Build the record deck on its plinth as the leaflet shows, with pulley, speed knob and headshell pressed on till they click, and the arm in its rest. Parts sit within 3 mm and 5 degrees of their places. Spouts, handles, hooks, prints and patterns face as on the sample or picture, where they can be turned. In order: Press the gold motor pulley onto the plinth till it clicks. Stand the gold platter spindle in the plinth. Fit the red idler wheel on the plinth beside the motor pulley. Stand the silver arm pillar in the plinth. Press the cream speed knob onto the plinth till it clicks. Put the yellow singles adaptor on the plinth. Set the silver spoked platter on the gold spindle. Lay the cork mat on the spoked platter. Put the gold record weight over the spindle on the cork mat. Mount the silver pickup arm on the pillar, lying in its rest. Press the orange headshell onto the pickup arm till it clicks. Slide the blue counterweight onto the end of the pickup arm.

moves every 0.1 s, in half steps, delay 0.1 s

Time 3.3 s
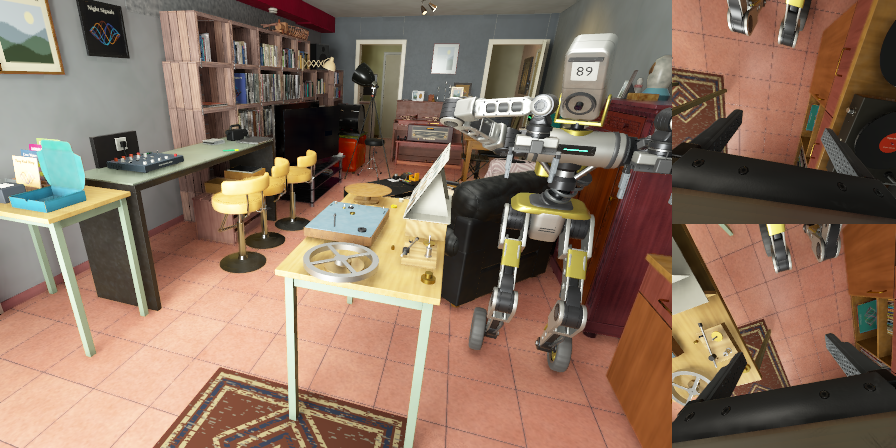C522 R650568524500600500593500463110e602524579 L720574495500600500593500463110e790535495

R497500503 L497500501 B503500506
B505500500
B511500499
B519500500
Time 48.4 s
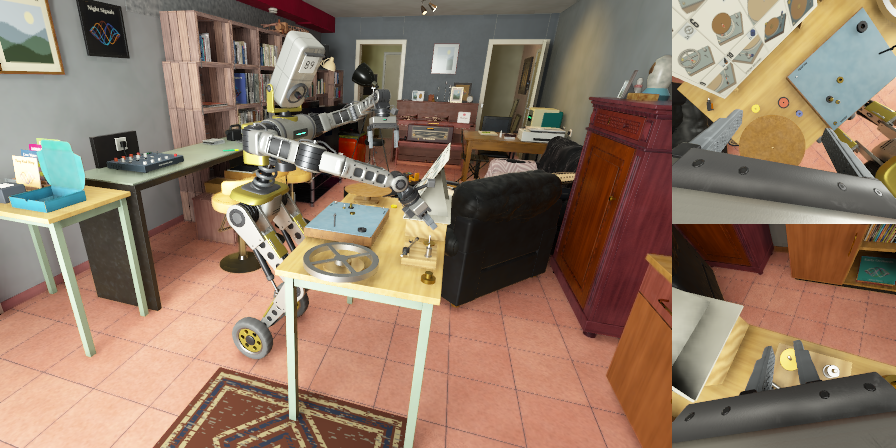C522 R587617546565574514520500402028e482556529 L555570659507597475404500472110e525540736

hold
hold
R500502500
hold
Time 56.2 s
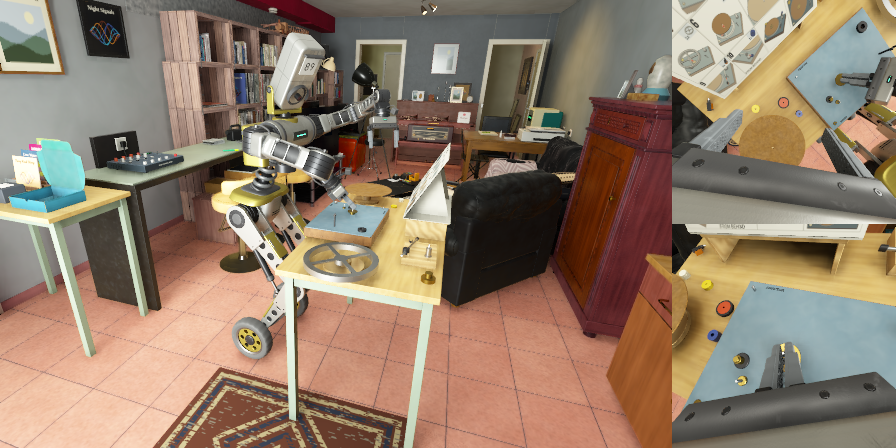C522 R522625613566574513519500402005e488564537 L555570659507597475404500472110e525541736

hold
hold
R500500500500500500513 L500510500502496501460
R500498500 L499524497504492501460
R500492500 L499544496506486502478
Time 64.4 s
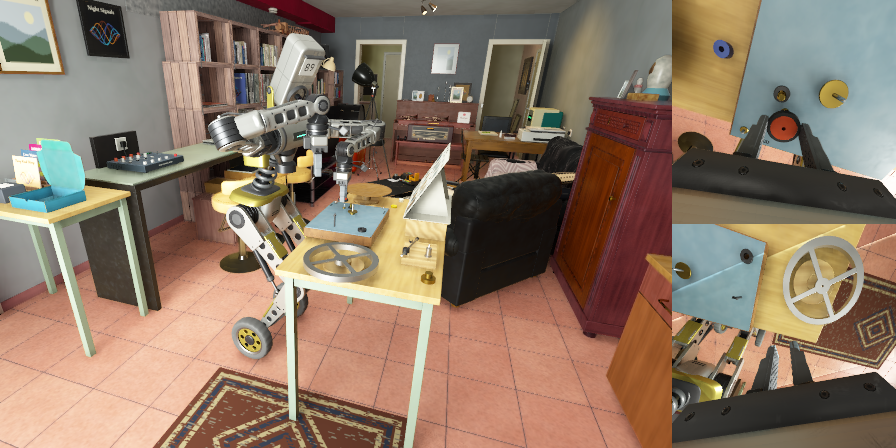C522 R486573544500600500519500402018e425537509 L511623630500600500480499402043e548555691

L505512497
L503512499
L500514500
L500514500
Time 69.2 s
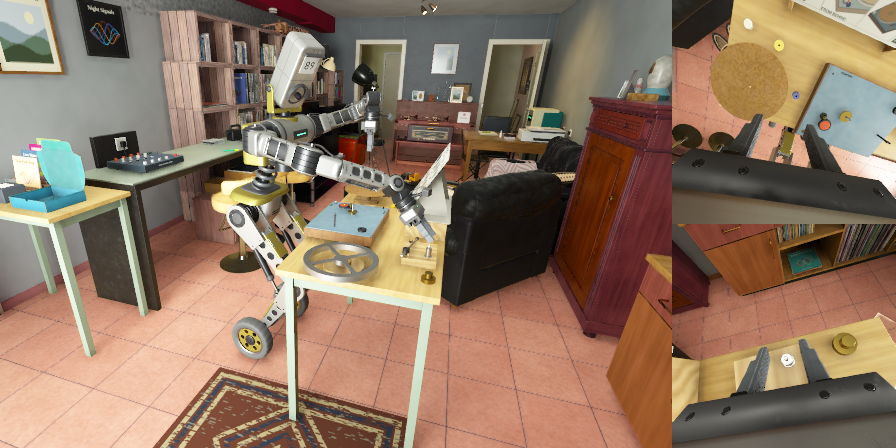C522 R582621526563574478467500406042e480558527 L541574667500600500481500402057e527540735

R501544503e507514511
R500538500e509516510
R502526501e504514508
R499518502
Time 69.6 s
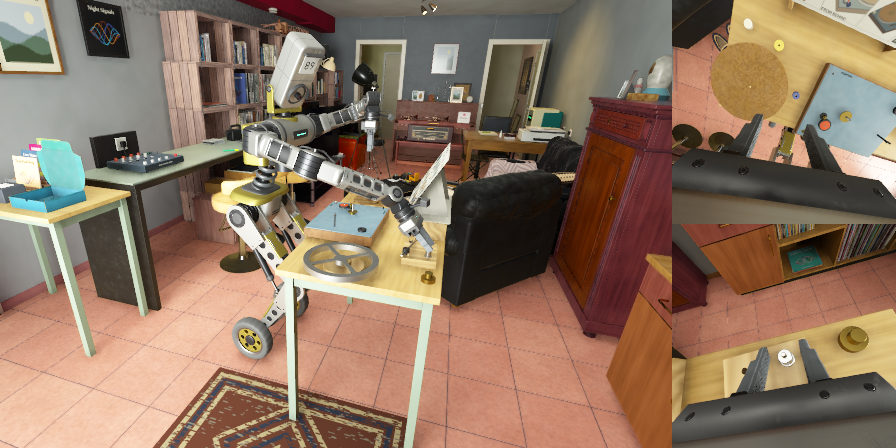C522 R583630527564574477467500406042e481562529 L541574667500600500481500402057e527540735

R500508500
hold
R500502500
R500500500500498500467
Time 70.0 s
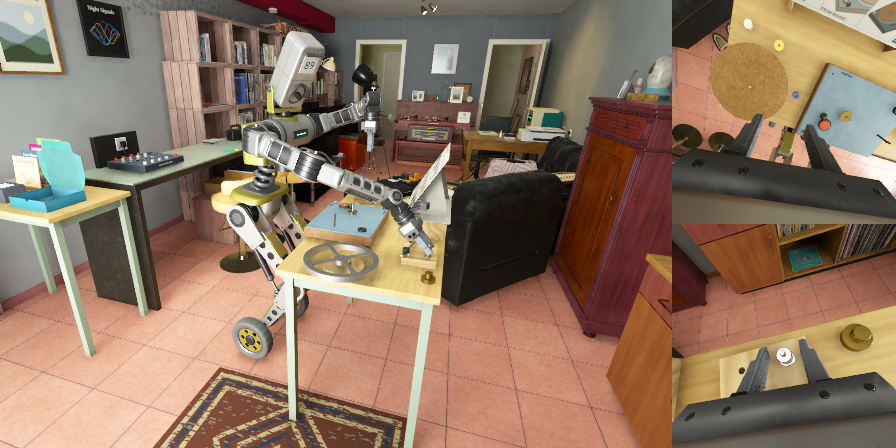C522 R583631527564574478467500406042e482563530 L541574667500600500481500402057e527540735

hold
hold
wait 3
R500494500
R500488500
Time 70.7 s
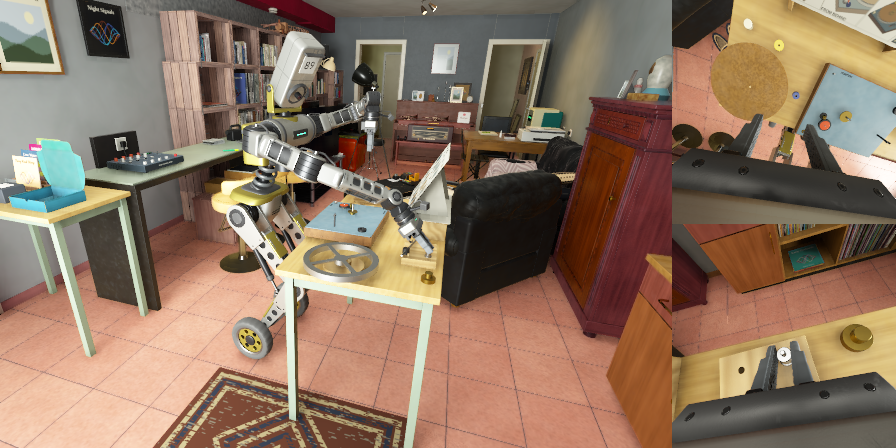C522 R583632527564574478468500405018e481563530 L541574667500600500481500402057e527540735

R500478500
R500470500
R496462505
R490458511
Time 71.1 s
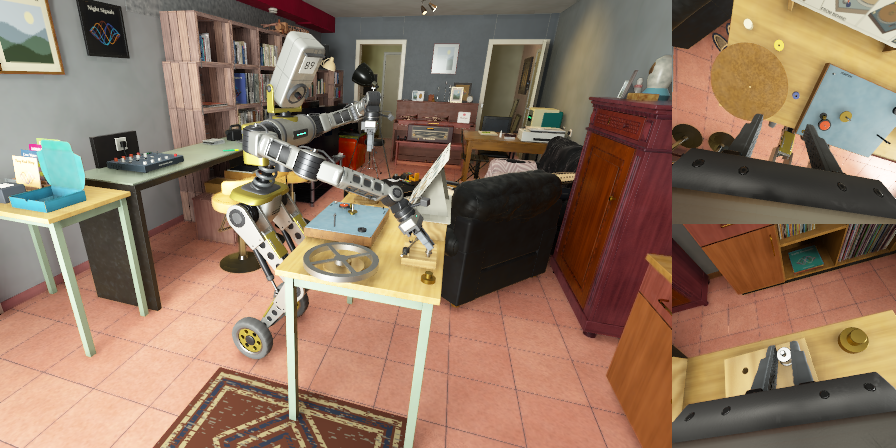C522 R583627527564574478468500405018e481561529 L541574667500600500481500402057e527540735

R478456520500498500500
R466460533500496500500
R451466545500494500500
R441470556502492501500e465474471
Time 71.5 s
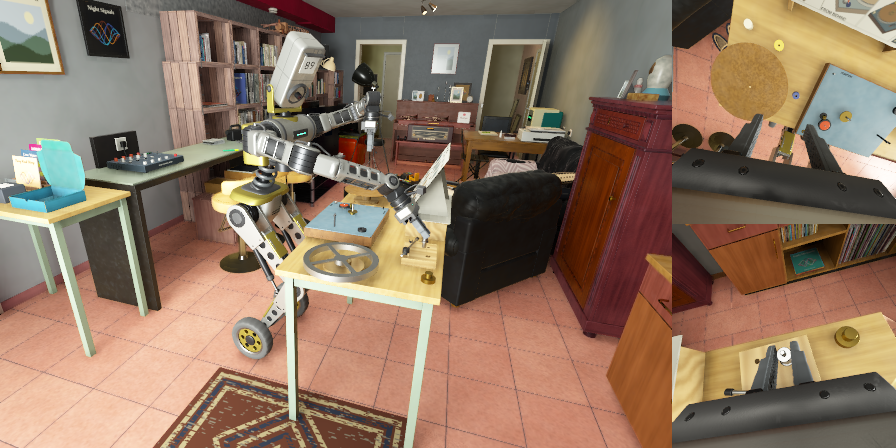C522 R578619531564574479469500405018e477556524 L541574667500600500481500402057e527540735

R435476561502490501500e464476475
R434480564499490502500e467482478
R432484564499490502500e470490482
R432486564500492500500e473494485
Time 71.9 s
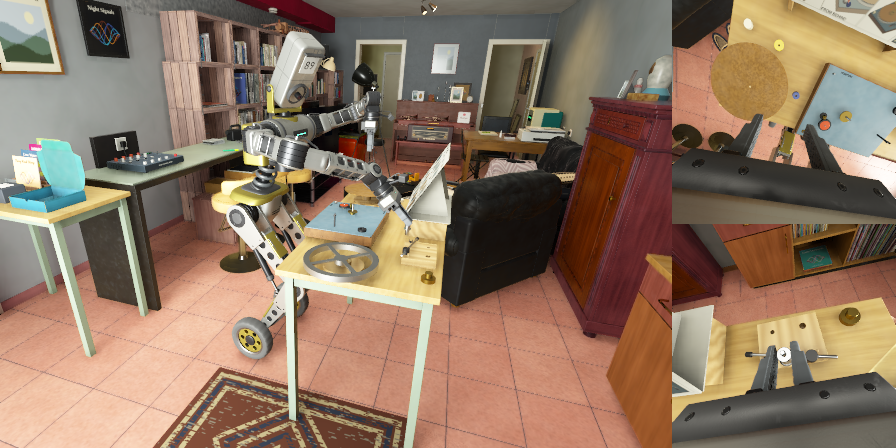C522 R564613544565574483476500403018e469551518 L541574667500600500481500402057e527540735

R432490564502492501500e479496489
R432492564502490501500e484494492
R432494564500490500500
R433498562499492502500
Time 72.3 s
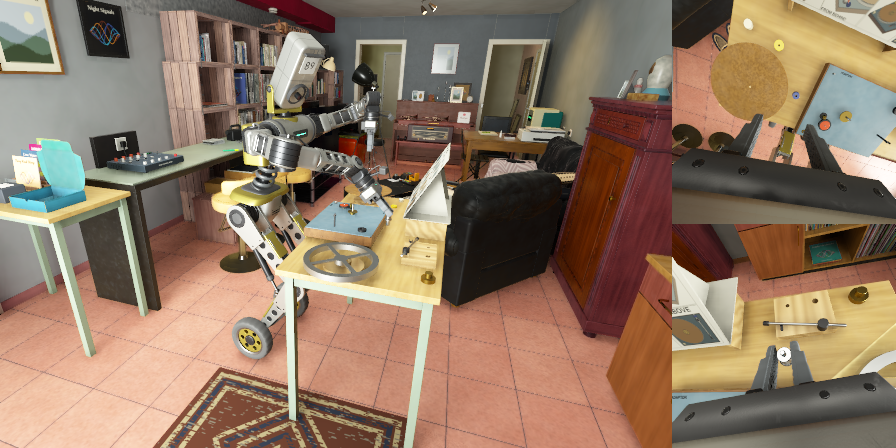C522 R550610558566574488482500402018e464550515 L541574667500600500481500402057e527540735

R435506563501492503500
R440510560500490500500e504508501
R447514552500492500500e509510503
R456518542500494500500e512514508
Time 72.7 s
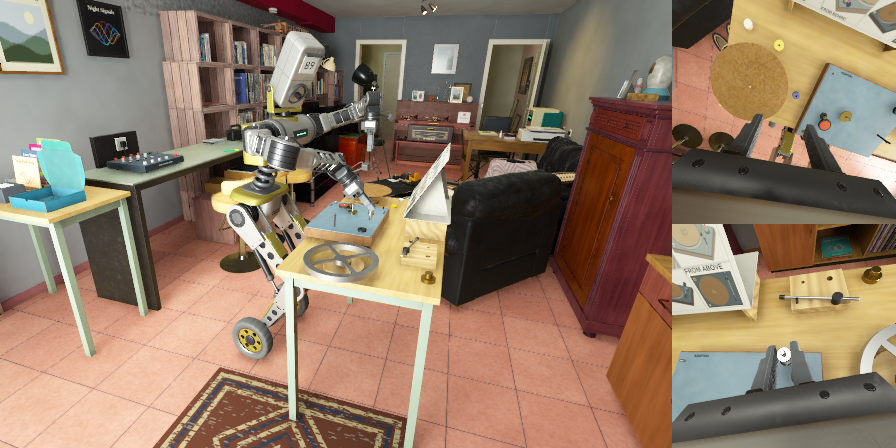C522 R535611571567574492489500401018e463551515 L541574667500600500481500402057e527540735

R469518530502496501500
R479516518
R488510511499498502500
R494506506
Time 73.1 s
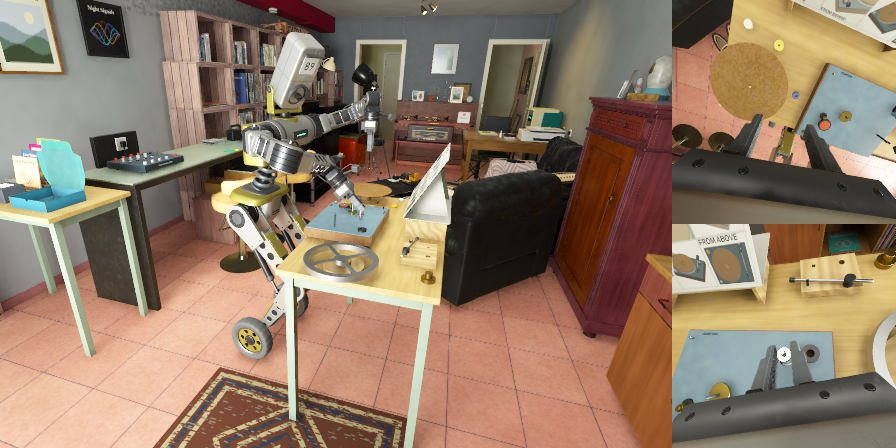C522 R528614578567574495492501400018e465554516 L541574667500600500481500402057e527540735

hold
hold
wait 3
R502500494501500498500
R502502488
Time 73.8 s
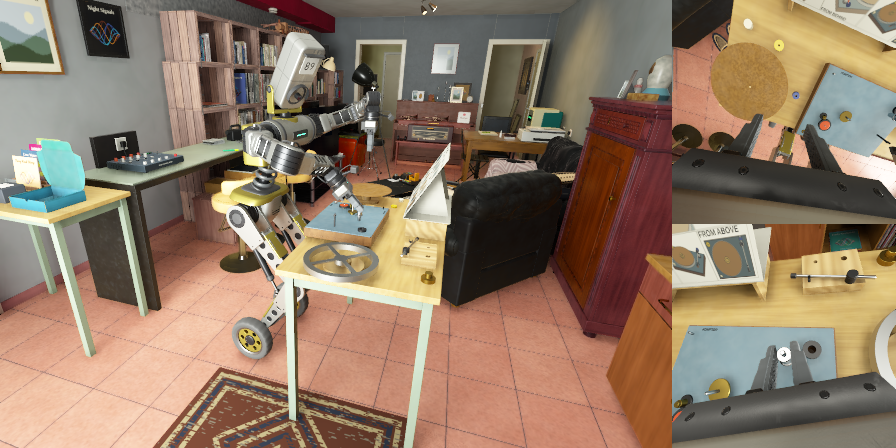C522 R527615579566575495493500400018e465555516 L541574667500600500481500402057e527540735

R503502478
R506502470
R507502466499500497500
R505504466
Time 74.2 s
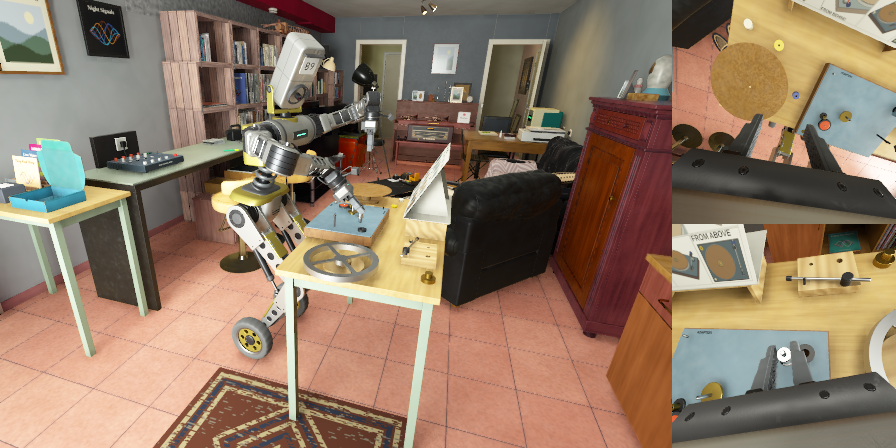C522 R528616574567574495493500400018e461555514 L541574667500600500481500402057e527540735

R503506472
R504506480
R503508491
R501510496
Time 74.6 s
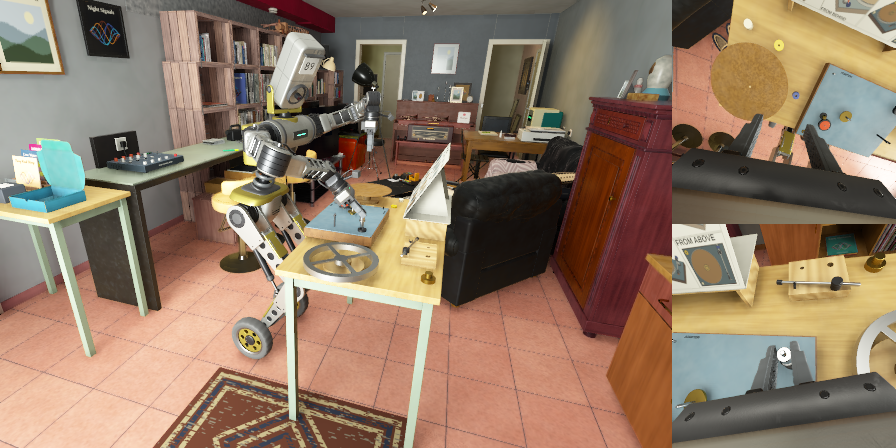C522 R529617568567574495493500400018e456555512 L541574667500600500481500402057e527540735

R499512497e502498501
R498516499
R499518502
R499520502
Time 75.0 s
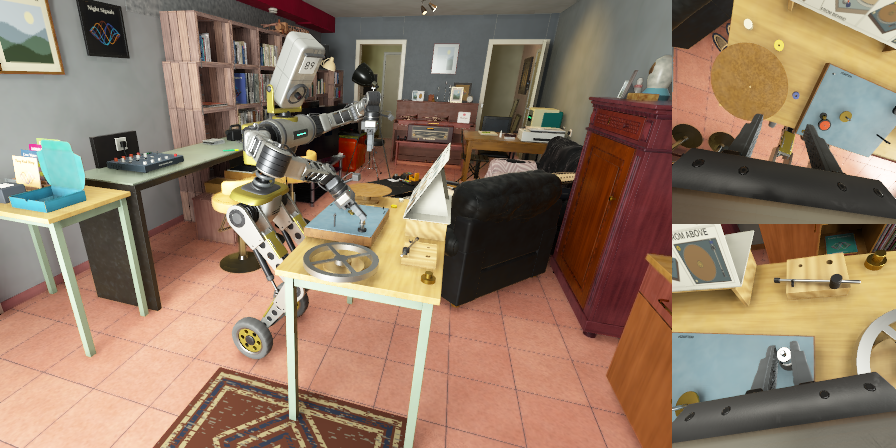C522 R529620567568574495493500400018e456556512 L541574667500600500481500402057e527540735

R500518500
R500514500
R500508500
R500504500
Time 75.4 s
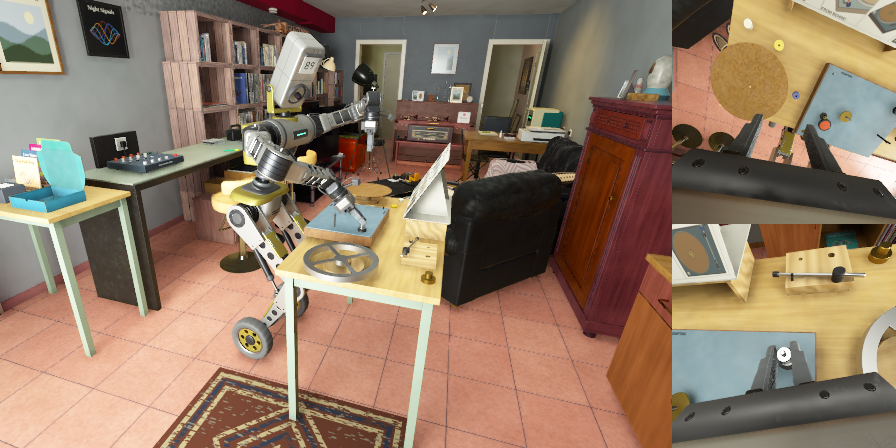C522 R529624568567574495493500400018e457558513 L541574667500600500481500402057e527540735

hold
hold
hold
R500500500500500500513 L503502503500504500489
L509506505501508498500
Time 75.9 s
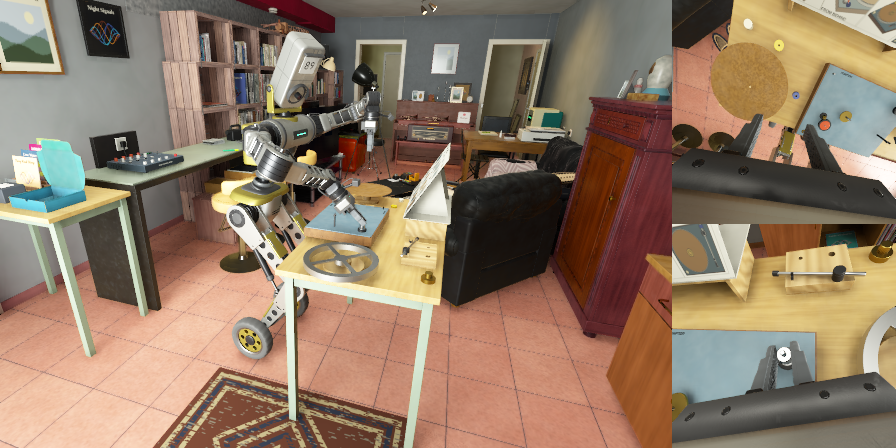C522 R529624568568574495493500400019e457559513 L541574667500600500480500402057e527540735

R502494501 L518512510499514496500
R502484501 L523518514498520493500
R500470500 L530524518496526492500
R499458497 L533528520497530491500
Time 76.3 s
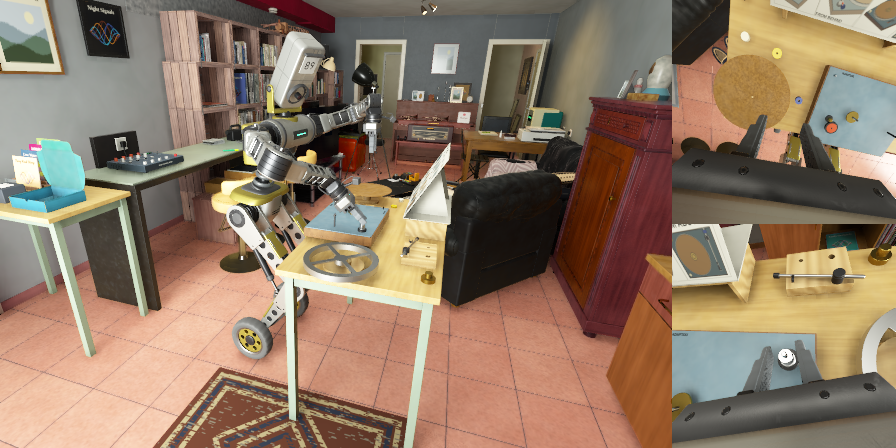C522 R530622568568574495493500400031e457558513 L545577669504600498468500405046e525542737

R491446495501500504500e487462494 L535530520495530490500
R484436490501500509500e476448490 L535530520495532490500
R470434482501500515500e463446490 L535530520495532490500
R458436475501500522500e453448490 L536530518493532489500
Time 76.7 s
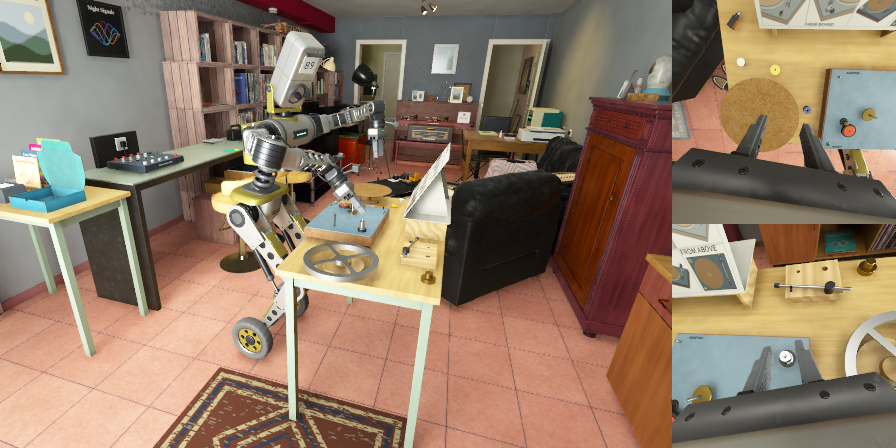C522 R527610566564577495493500400031e453550511 L553583674510599493447500415046e520546741

R445436469501500528500 L534530518492532491500
R438436464502500532500 L533530520492532491500
R434438463503500535500 L533532520492532491500
R432440463503500535500 L534534518492532493500
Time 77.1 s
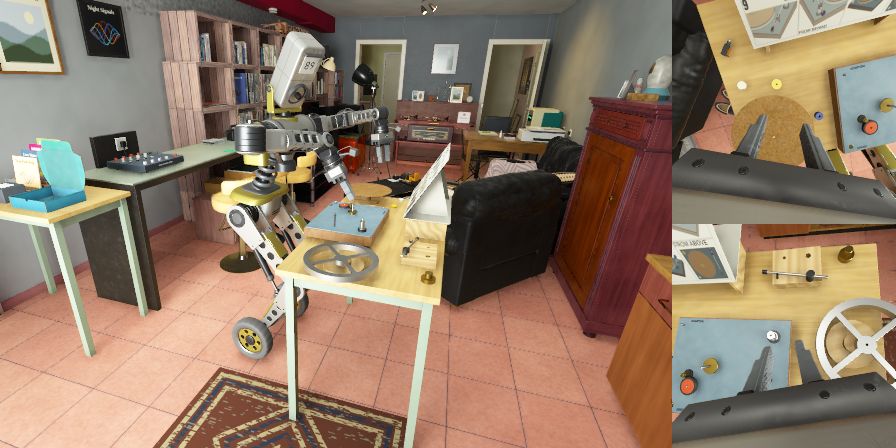C522 R515595559547588496493500400031e441540509 L560590678514598485428500431046e515549746

R432442463503500535500 L534534518492532493500
R432444463503500535500 L534534518492532493500
R434446463503500535500 L533536520491532495500
R434450463502500532500 L532536519489532494500
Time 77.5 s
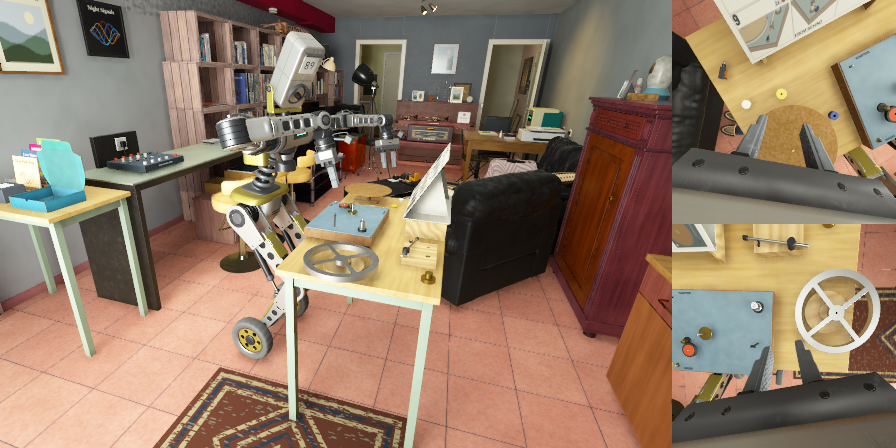C522 R500583551524597499493501400031e430537509 L568598682514596475413500450046e511551748

R442456466501502530500 L532536517489532494500
R451462471502502526500 L532538517491532495500
R467474480500500519500 L532540517491532497500
R479486487500500513500 L530540518489532496500
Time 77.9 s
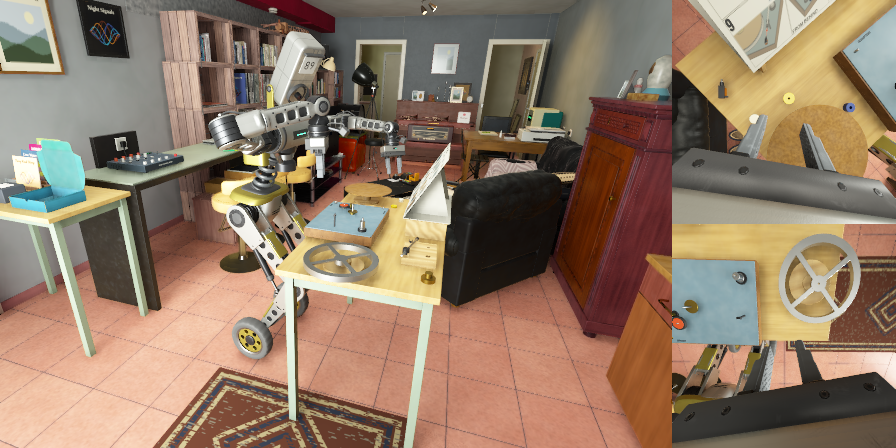C522 R488574545504600501493501400031e426536509 L575606686510593465404499472046e511552748

R490494492 L530542518488532498500
L530546518490532499500
L528554518490530499500
L526564517490528499500
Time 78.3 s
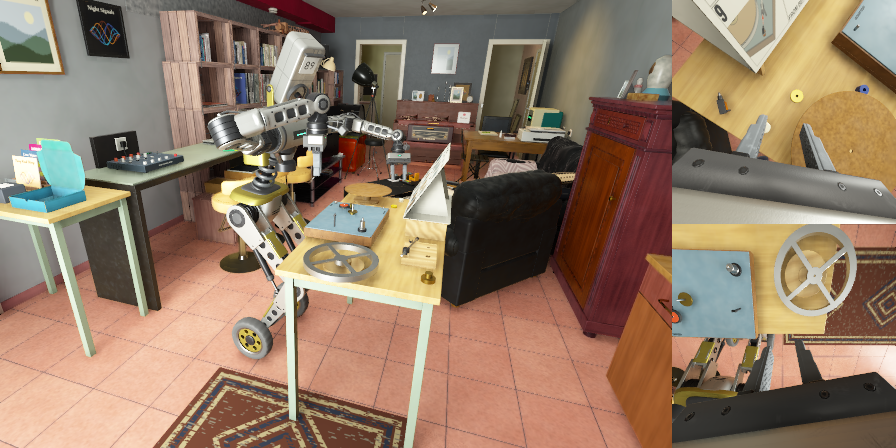C522 R486572543500600501493501400031e425535509 L581616690501590456400499495046e516553745

L524566516492526499500
L519560513494522498500e535514470
L512546508496514499500e525510477
L509530505498508499500
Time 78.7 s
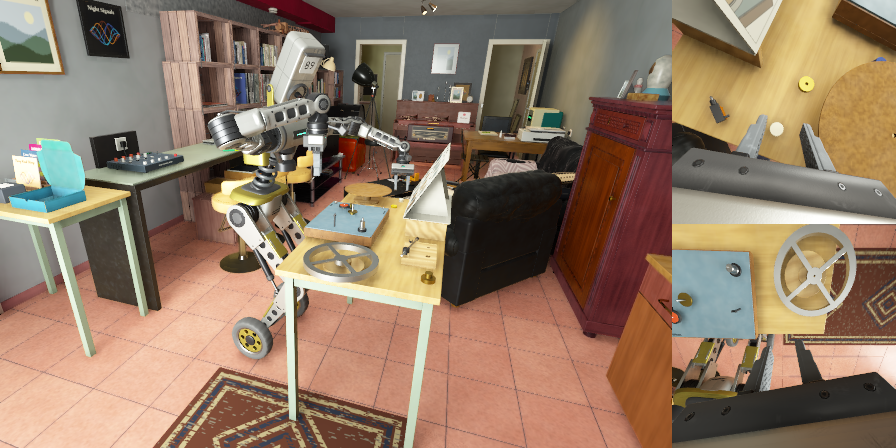C522 R486572543500600500493500400031e425535509 L586629693493587451401500513046e523557739

L503514503498504499500
hold
L500500500500500500500
L500500500
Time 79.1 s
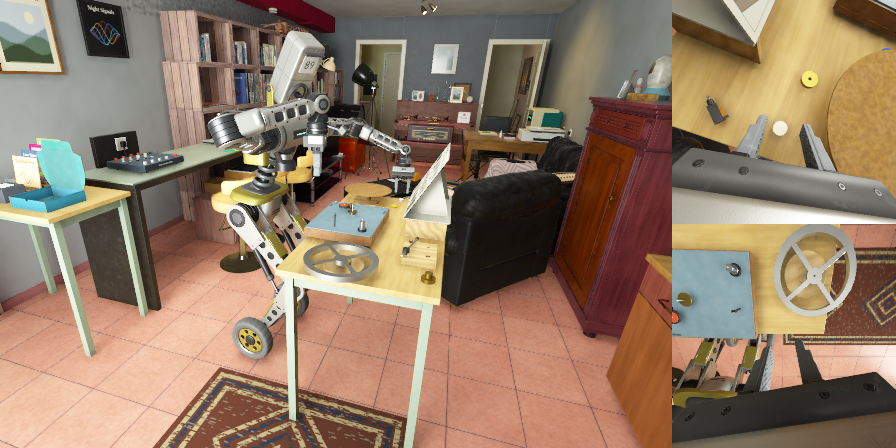C522 R486572543500600500493500400031e425535509 L587632693492586450401500516046e526558737

hold
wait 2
L502506501
L502514501
L501522498
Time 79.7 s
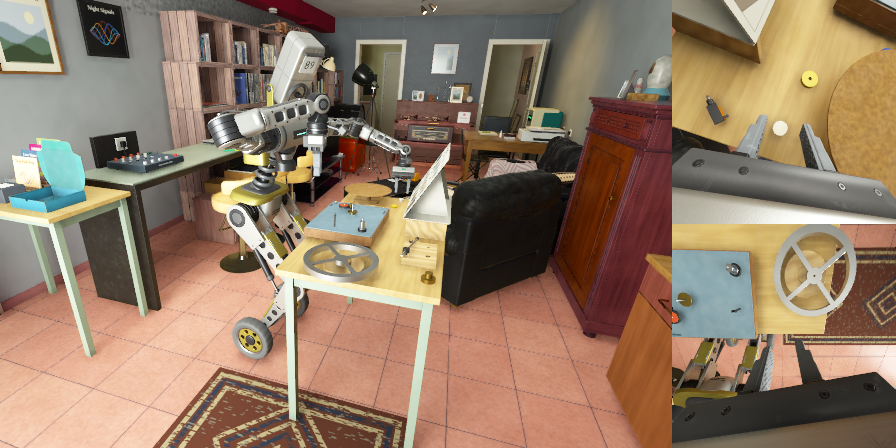C522 R486572543500600500493500400031e425535509 L587633694492587451401500516046e526558737

L501530498
L503532499
L502528501
L500518500
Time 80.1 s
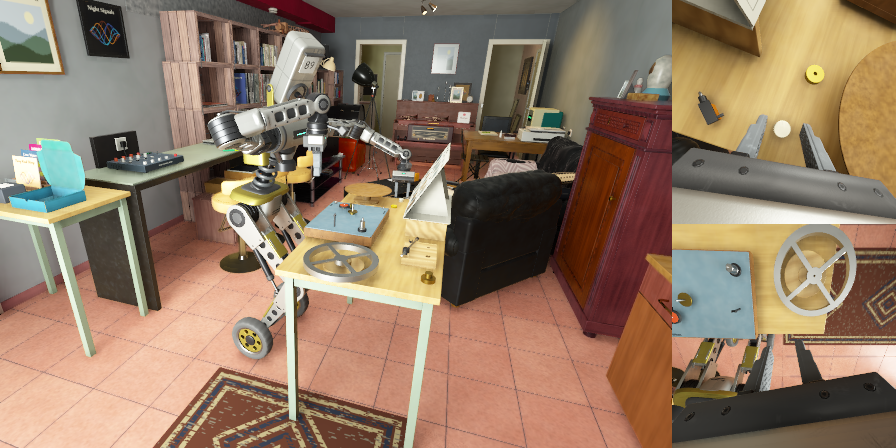C522 R486572543500600500493500400031e425535509 L587639693492587451401500516046e527561735

L500512500
hold
hold
L500500500500500500465
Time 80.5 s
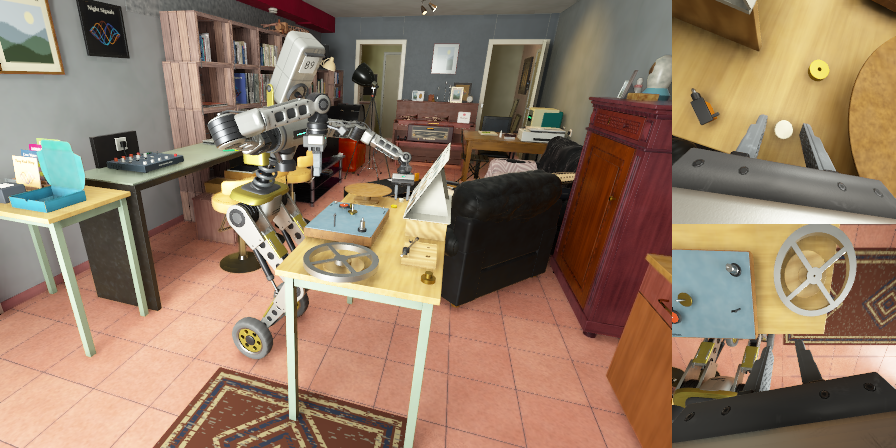C522 R486572543500600500493500400031e425535509 L587641693492587450401500516046e528562734

hold
hold
hold
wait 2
L500492500
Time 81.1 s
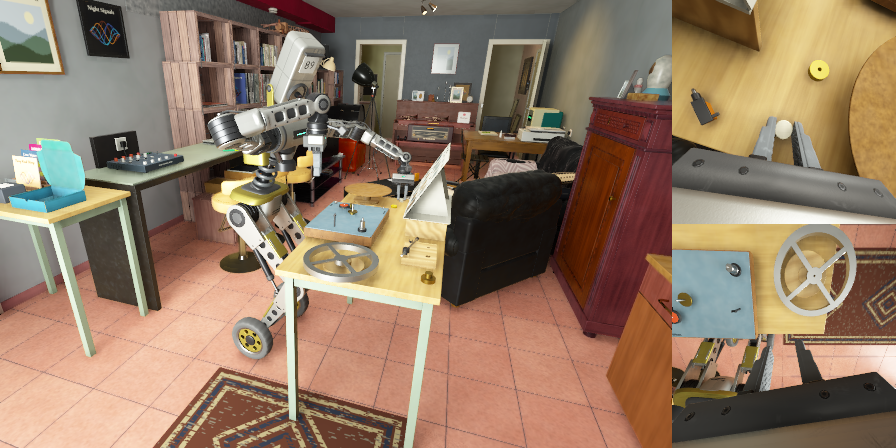C522 R486572543500600500493500400031e425535509 L587641693492587450401500516023e528562734

L500482500
L498466499
L491450495500504500500
L482434490500508500500
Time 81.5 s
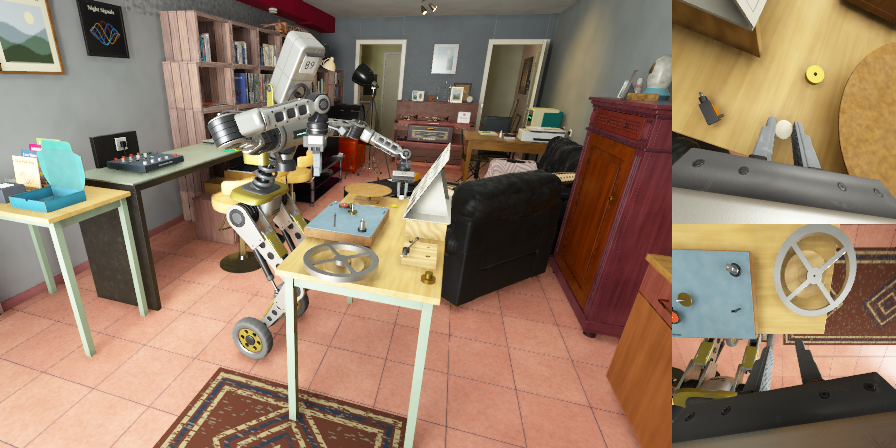C522 R486572543500600500493500400031e425535509 L587636693492587451401500516023e527560735

L472426484500512500500
L457428477500518500500
L442438470500524500500
L432454464500530500500
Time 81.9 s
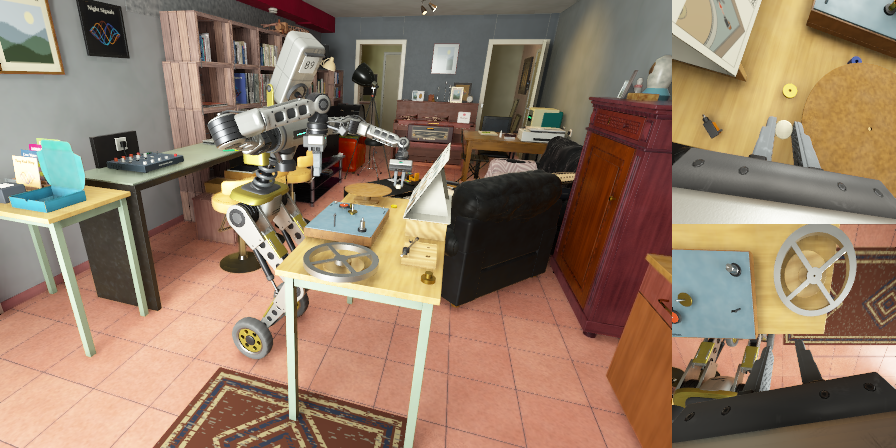C522 R486572543500600500493500400031e425535509 L579621689487587452404501527023e522555740

L425468460499534502500
L421478459499534502500
L419484458499536502500
L419486458499536502500
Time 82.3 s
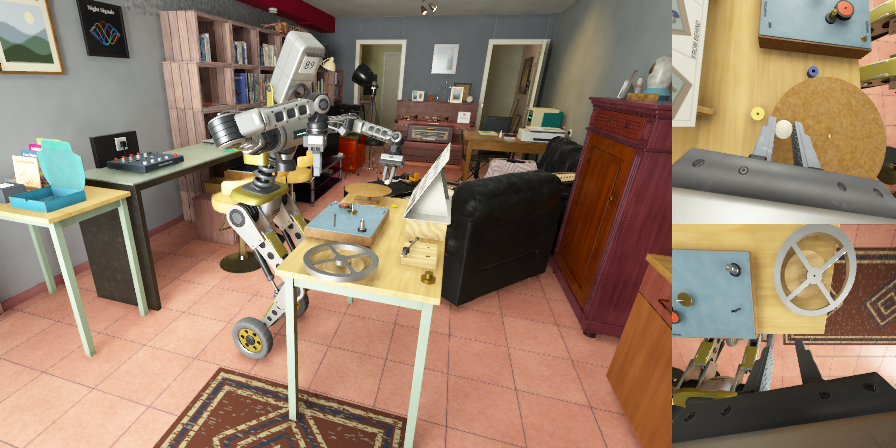C522 R486572543500600500493500400031e425535509 L563614680476587457413500550023e518554744

L419490458500536500500
L419494458500536500500
L417498457499536502500
Re500502500 L419506458499536502500e516496489
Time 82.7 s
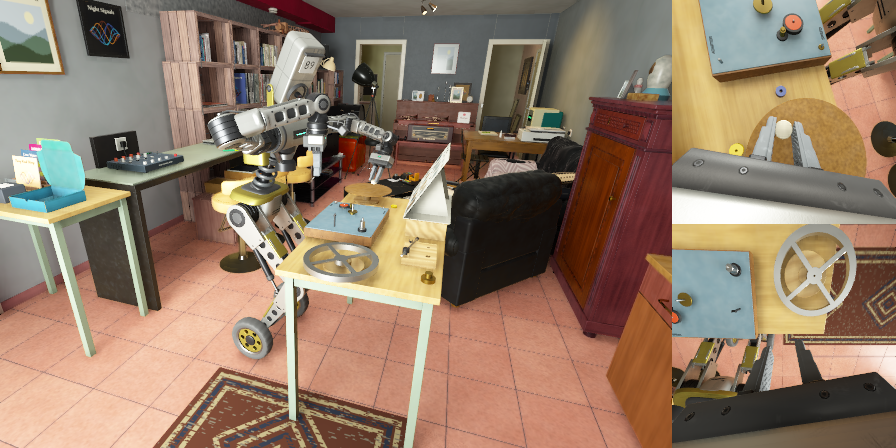C522 R486572543500600500493500400031e425535509 L545612671465587465430500572023e517554744

L421512459500536500500
L421518459500536500500
L420524461499534502500
L422528461499534502500
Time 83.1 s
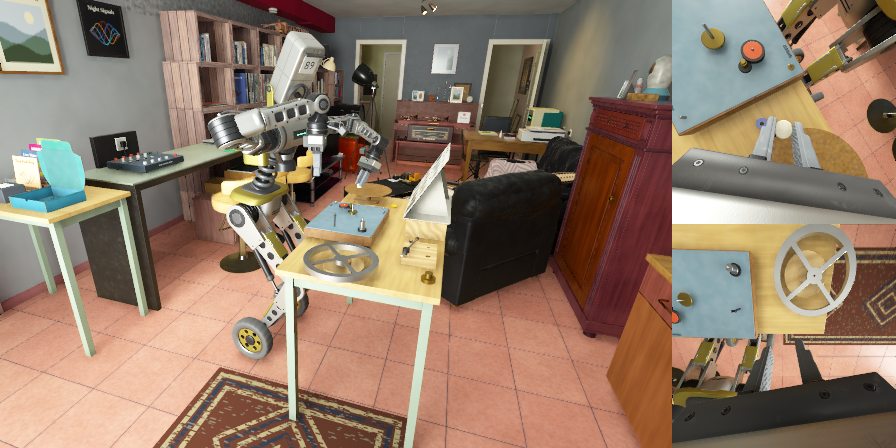C522 R486572543500600500493500400031e425535509 L527615662457587477452500588023e522554741

L428528463500534500500
L439526469500530500500
L450522473500524500500
L464516482500516500500
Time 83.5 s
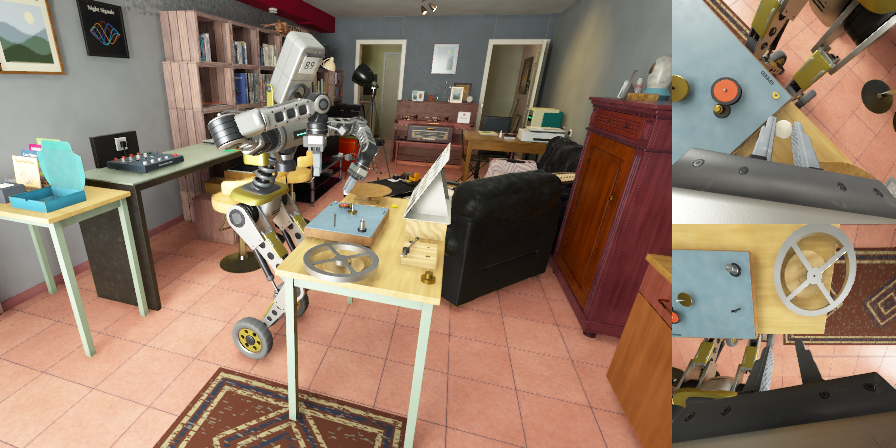C522 R486572543500600500493500400031e425535509 L512621655452587488474499597023e530556732

L475510487500510500500e518498479
Re497494501 L485506493e510498489
L493504496
hold
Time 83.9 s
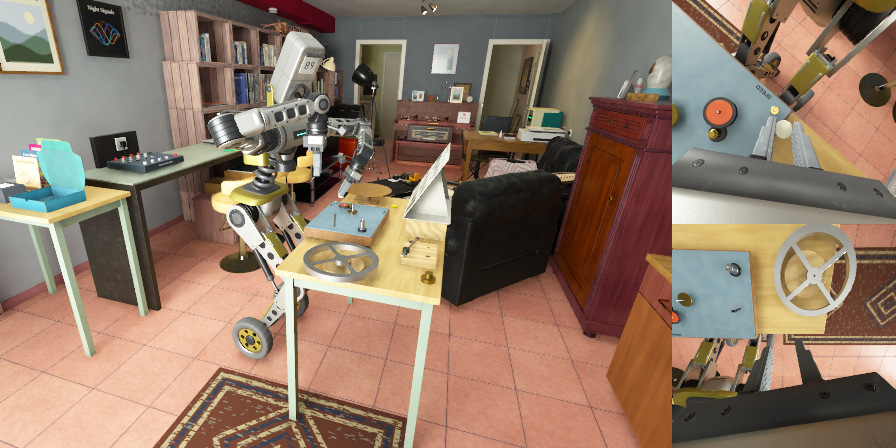C522 R486572543500600500492500400031e425535509 L507624652451587491481499598023e534557727

hold
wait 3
L497500495
L491500490
L484500486497500501500
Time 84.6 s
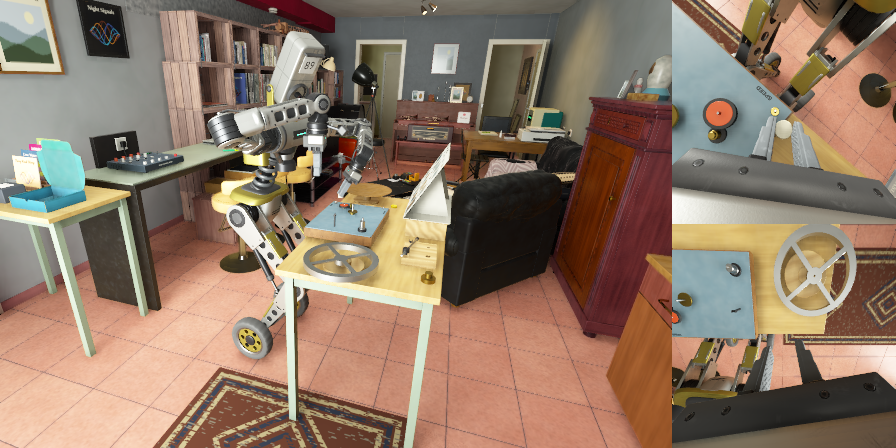C522 R486572543500600500493500400031e425535509 L507624652451587491480499598023e535558727

L480502483
L482504484
L484504486
L491506490
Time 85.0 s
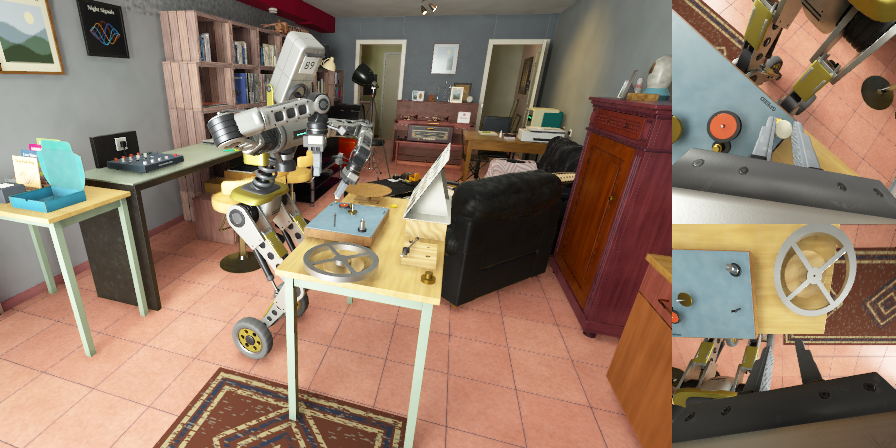C522 R486572543500600500493500400031e425535509 L503624648451587490481500598023e536559724

L496510494
L499512497
L500510500
L500506500
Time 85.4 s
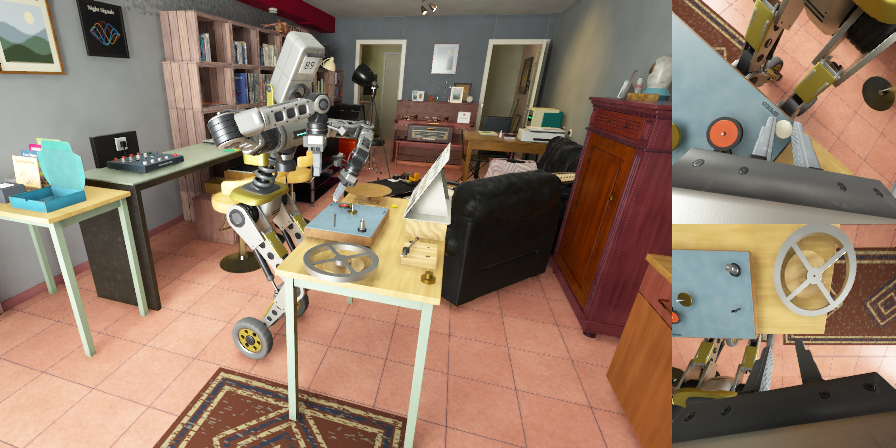C522 R486572543500600500493500400031e425535509 L502626647451586490480500598023e537560722

L500504500
hold
hold
hold
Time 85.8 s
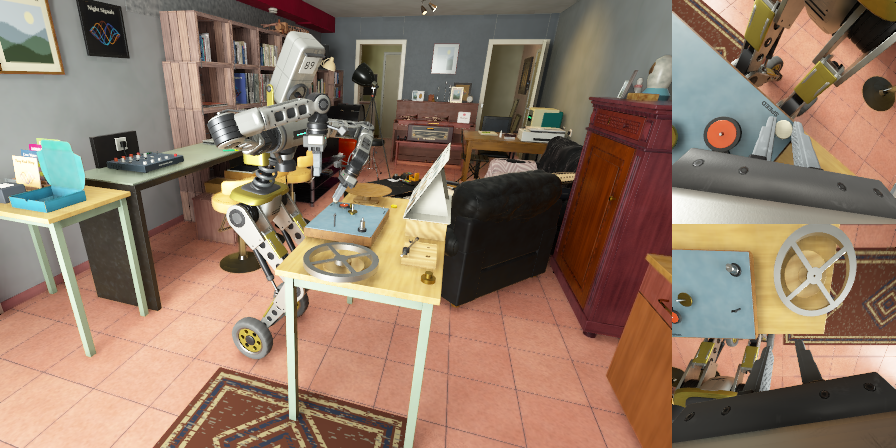C522 R486572543500600500493500400031e425535509 L502627647451586490480500598023e537561722

L500502500
L500504500
L500508500
L502512501
L502516501
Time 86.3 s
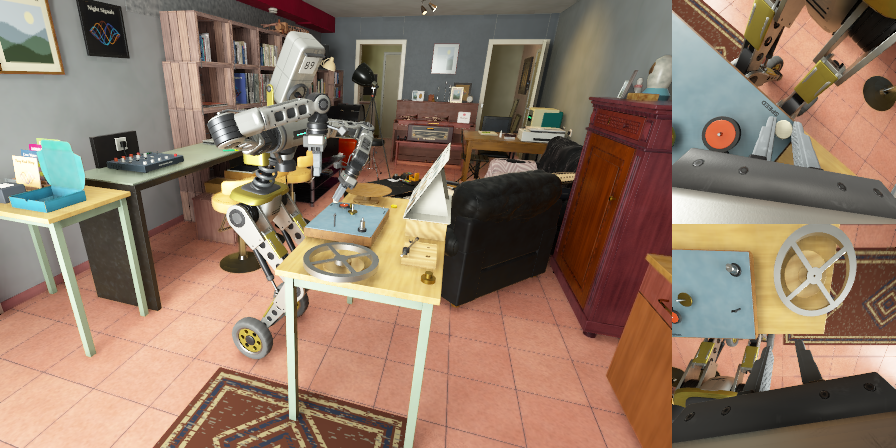C522 R486572543500600500493500400031e425535509 L502628647451586490481500598023e537561721

L500520500
L500526500
L502530501
L502532501
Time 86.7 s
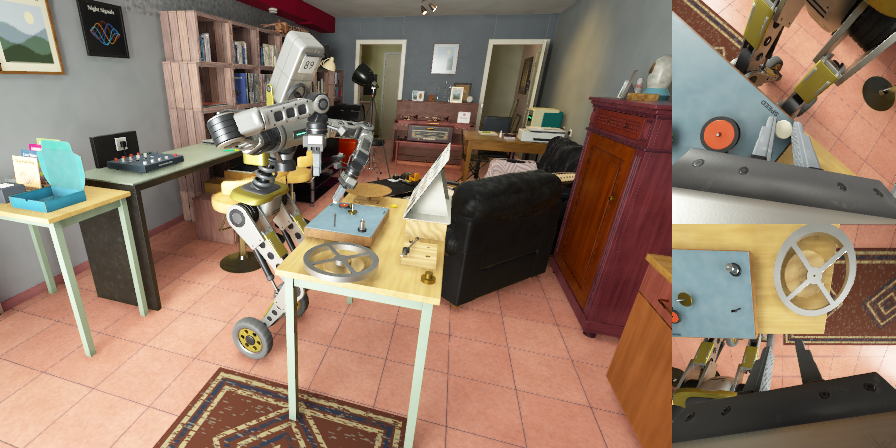C522 R486572543500600500493500400031e425534509 L502629647450586490481500598023e538561721

R502500501 L502534501
hold
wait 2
L502518501
L500504500501500496514
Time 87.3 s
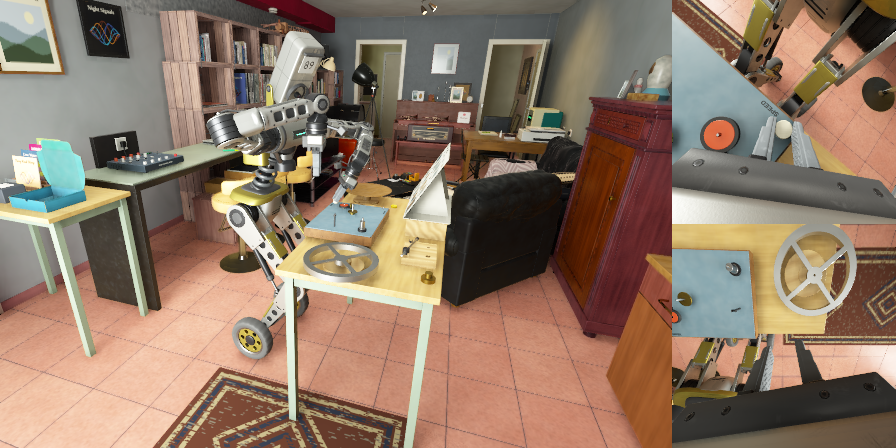C522 R486572543500600500493500400031e425535509 L502629647450586490481500598023e537562721

L500500500
L498498499498500499500
hold
L500498500
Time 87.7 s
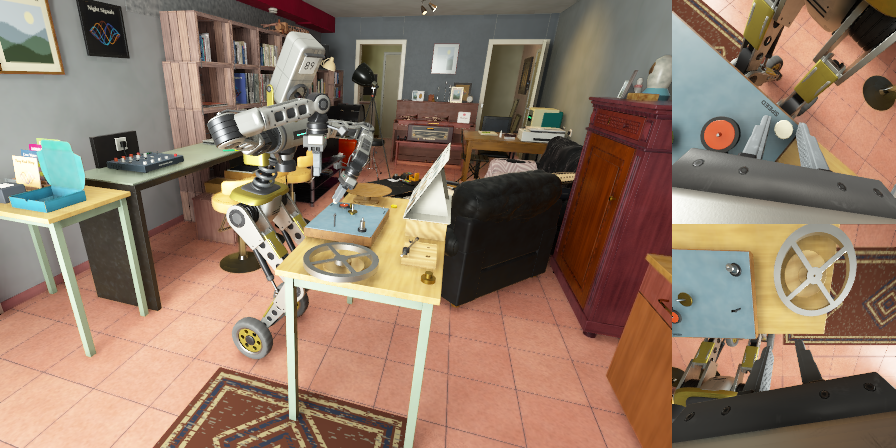C522 R486572543500600500493500400031e425535509 L502629647451586490481500598037e538562721

L500492500
L502484501e502484501
L506474502501500498500
L513466504501502496516
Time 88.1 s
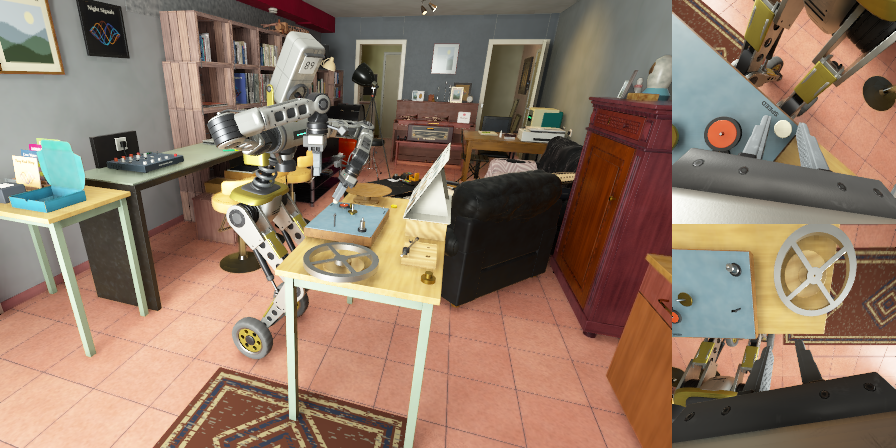C522 R486572543500600500493500400031e425535509 L502626647451587490481501598037e537560722

L530462512502504494500
L549462518501508490500
L571470526503510486500
L587480531504512482500
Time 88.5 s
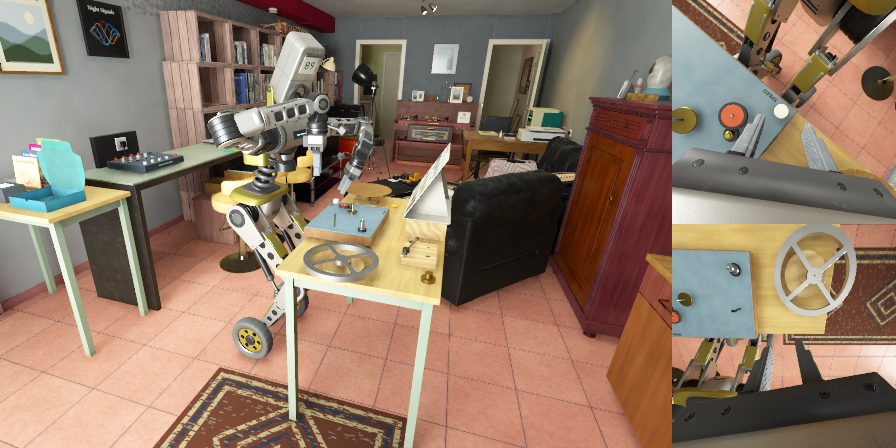C522 R486572543500600500493500400031e425535509 L510618650456590493485501599053e536555724

L594486534503514480500
L598488535503514478500
L598492535503512478500
L599496533501514479500
